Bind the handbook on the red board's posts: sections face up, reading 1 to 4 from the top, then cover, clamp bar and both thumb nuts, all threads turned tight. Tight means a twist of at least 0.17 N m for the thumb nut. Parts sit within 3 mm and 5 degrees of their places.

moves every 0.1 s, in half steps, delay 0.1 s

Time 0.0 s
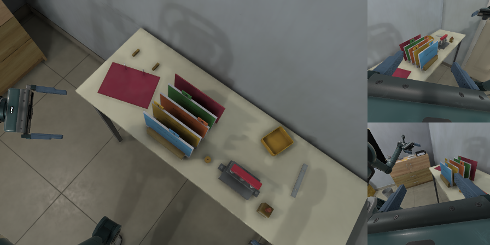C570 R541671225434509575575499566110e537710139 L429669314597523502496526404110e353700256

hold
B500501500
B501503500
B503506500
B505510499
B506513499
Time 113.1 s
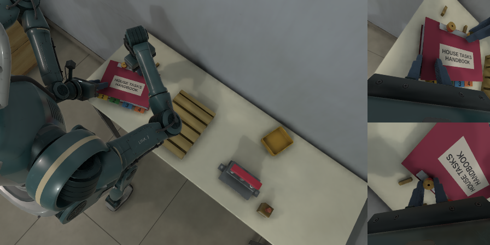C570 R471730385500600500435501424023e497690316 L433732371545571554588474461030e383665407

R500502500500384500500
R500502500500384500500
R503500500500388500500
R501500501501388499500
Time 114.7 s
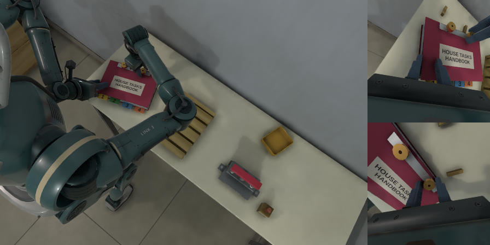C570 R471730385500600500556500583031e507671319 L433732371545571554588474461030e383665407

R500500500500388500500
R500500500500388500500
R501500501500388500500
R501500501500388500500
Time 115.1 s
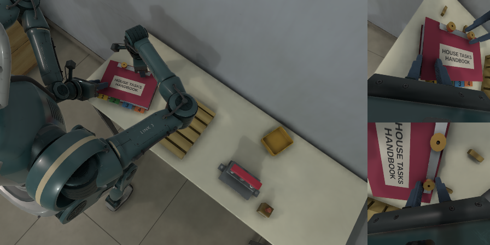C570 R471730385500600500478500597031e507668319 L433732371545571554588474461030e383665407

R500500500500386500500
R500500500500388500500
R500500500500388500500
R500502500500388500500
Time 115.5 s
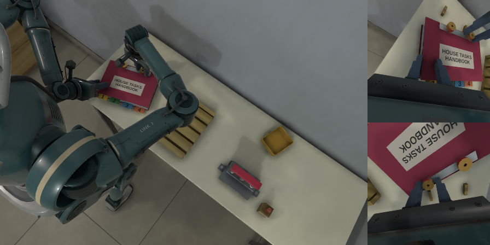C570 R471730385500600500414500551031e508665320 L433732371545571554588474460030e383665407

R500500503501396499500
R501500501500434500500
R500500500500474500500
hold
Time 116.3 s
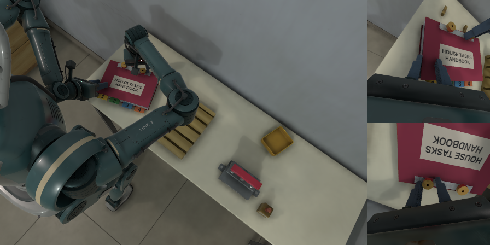C570 R471730385500600500400500494027e508664320 L433732371545571554588474460030e383665407

R499502499499610501500
R496502499500610503500e498522493
R496502499500612503494
R496502499500612503500
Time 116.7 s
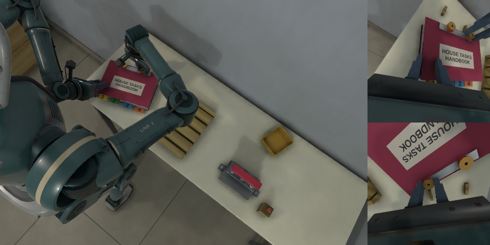C570 R472730385501600500426500567024e508666320 L433732371545571554588474460030e383665407

R496502499500612503500
R496502499500610503500
R496502502500610503500
R496502502500612503500
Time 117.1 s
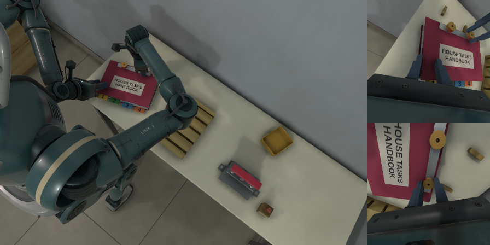C570 R472730385501600500498500600024e507669319 L433732371545571554588474460030e383665407

R496502502501612501500
R496502502501610501500
R496502502501610501500
R497502503501612501500
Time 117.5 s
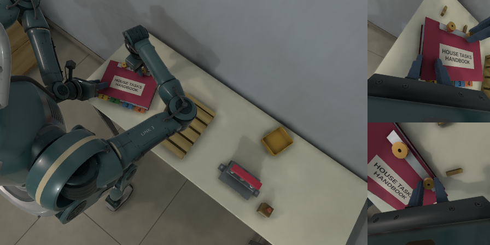C570 R472730385500600500570500571024e506672318 L433732371545571554588474461030e383665407

R497502503500612503500
R497502503501612501500
R497502503501612501500
R500502503501610501500
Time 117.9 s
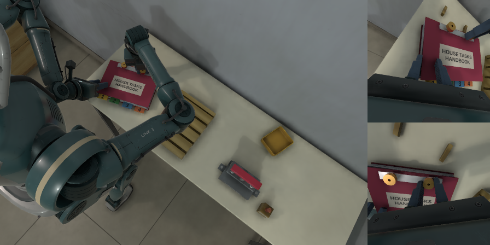C570 R471730385500600500600500498024e505676318 L433732371545571554588474461030e383665407

R500502503501610501500e487528496
R500502503500612503500
R500502503500612503500
R501502501500612500500
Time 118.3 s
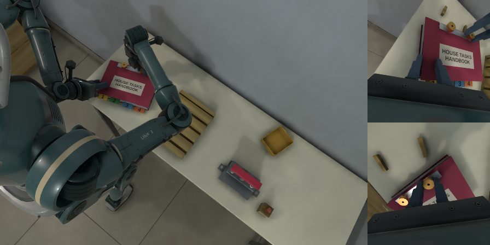C570 R471730385500600500568500427024e503681317 L433732371545571554588474460030e383665407

R501504501500612500500
R501504501500612500500
R501504501500610500500
R503504500500610500500
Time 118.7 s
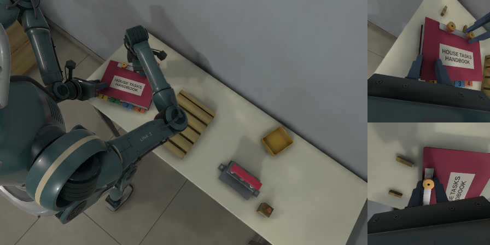C570 R471730385500600500493500400024e500685316 L433732371545571554588474460030e383665407

R503504500500604500500
R501504499500568500500
hold
R501504499500504500500
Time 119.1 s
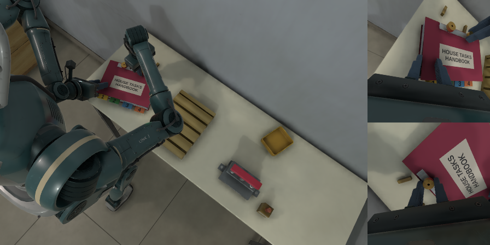C570 R471730385500600500432500427024e497689316 L433732371545571554588474460030e383665407

hold
R500500500
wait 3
R501502499500454500510
R501502499500410500506
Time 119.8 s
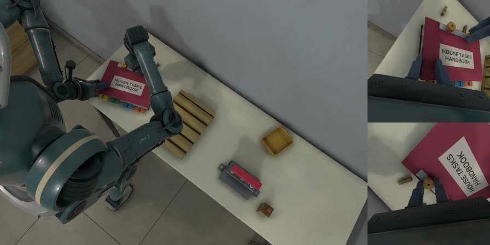C570 R471730385500600500431500428024e497689316 L433732371545571554588474460030e383665407

R501502499500390500500
R500502500500390500500
R501500501500388500500
R500500503500388500500
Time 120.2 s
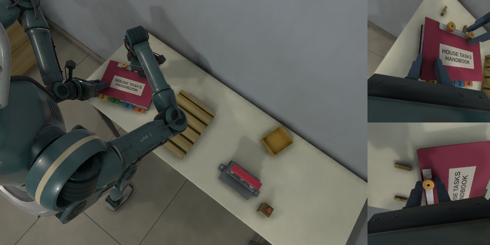C570 R471731385500600500494500400030e501685316 L433732371545571554588474460030e383665407

R499500501500388500500
R500500500500388500500
R500500500500388500500
R500500500500388500500
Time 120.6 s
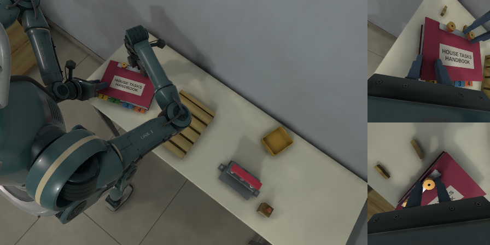C570 R471730385500600500569500428030e503680317 L433732371545571554588474460030e383665407

R500500500500388500500
R500500500500388500500
R501500501501388501500
R501500501501388501500
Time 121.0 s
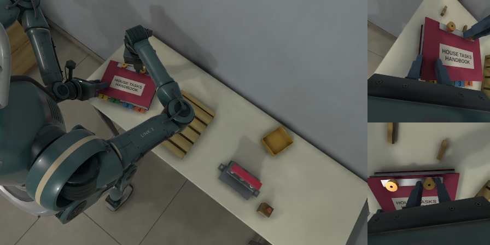C570 R471730385500600499600500500030e505675318 L433732371545571554588474460030e383665407

R500500500501390499500
R500500500501388499500
R500500500500388500500
R501500501500390500500
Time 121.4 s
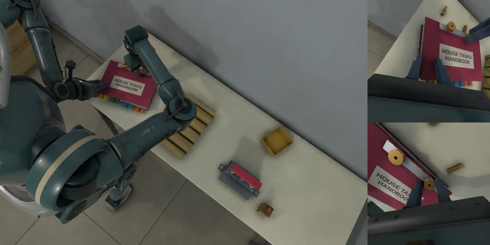C570 R471730385500600500569500572030e507672318 L433732371545571554588474460030e383665407

R501500501500390500500
R500500500500388500500
R500500500500388500500
R500500500500388500500
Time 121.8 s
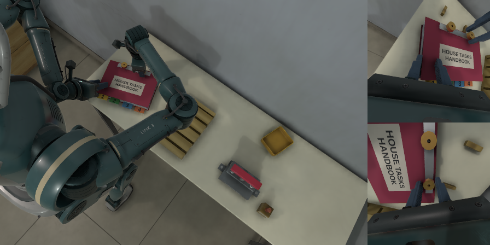C570 R471730385500600500496500600030e507668319 L433732371545571554588474460030e383665407

R500500500500388500500
R501500501501388499500
R501500501501388499500
R500502500500388500500
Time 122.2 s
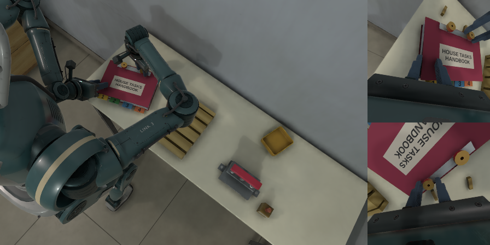C570 R471730385500600500425500566030e508665320 L433732371545571554588474460030e383665407

R499500501500388500500
R499500501500396500500
R500500500500434500500
R500500500500474500500
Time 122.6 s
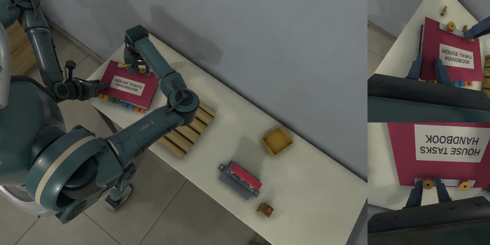C570 R471730385500600500400500492030e508663320 L433732371545571554588474460030e383665407

hold
hold
R501502501500546500490
R501502501500590500500
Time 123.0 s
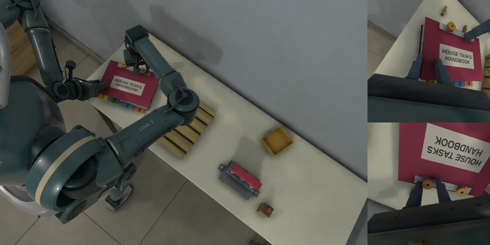C570 R471730385500600500402500481030e508663320 L433732371545571554588474460030e383665407

R497502500499612501500
R497502500499612501500
R497502500499612501494e496518499
R497502500499612501500
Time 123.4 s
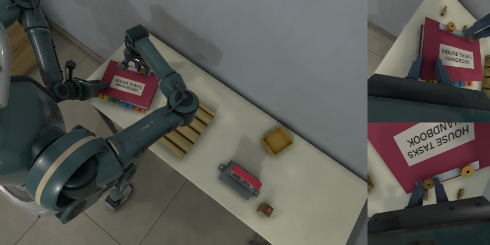C570 R472730385500600500413500550024e508665320 L433732371545571554588474460030e383665407

R497502500499612501500
R497502500501612501500
R497502500501612501500
R497502500500612503500
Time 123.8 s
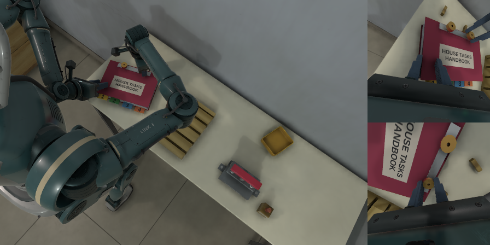C570 R472730385501600500476500597024e507668319 L433732371545571554588474460030e383665407

R497502500500612503500
R496502502500612503500
R496502502500612500500
R496502502500612500500
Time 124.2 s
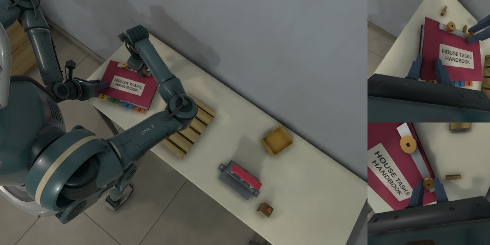C570 R472730385500600500554500584024e507670319 L433732371545571554588474460030e383665407

R496502502500612503500e493526496
R499502501501612501500
R499502501501612501500
R499502501501612501500
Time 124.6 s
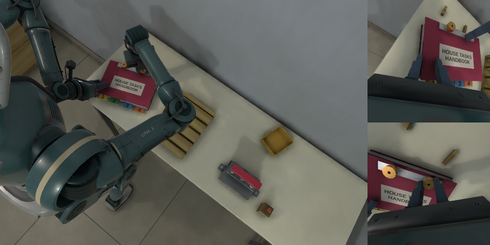C570 R471730385501600500598500519024e506675318 L433732371545571554588474460030e383665407

R499502501501612501500
R499502501500612503500
R499504501500612503500
R499504501500612503500
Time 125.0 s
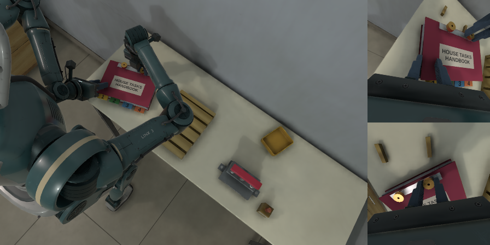C570 R471730385501600500581500442024e504678317 L433732371545571554588474460030e383665407

R501504501500612500500
R501504501500612500500
R501504501501612501500
R500504500501612501500e481532494
